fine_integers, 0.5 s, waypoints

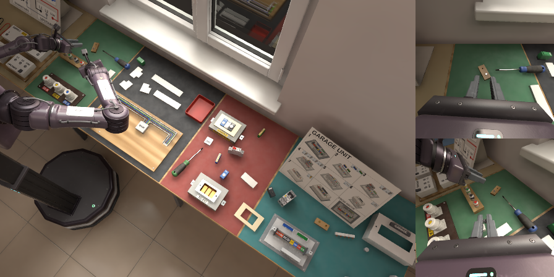R 509 -124 149, 50 57 -65, 75 -66 0, 8. L 629 25 114, 69 -28 -67, -38 -93 0, 24. Base. Camera -200 -992 1508, 36 12 -92, 33 -94 1
50896,-12370,14903,-23502,-10644,-10803,779,62892,2494,11398,26855,-5288,11936,2413,0,0,0

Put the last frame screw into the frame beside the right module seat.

42364,-17264,16570,-22716,-11654,-10468,548,67540,-725,6108,27492,-3481,12575,2413,-10,-19,2
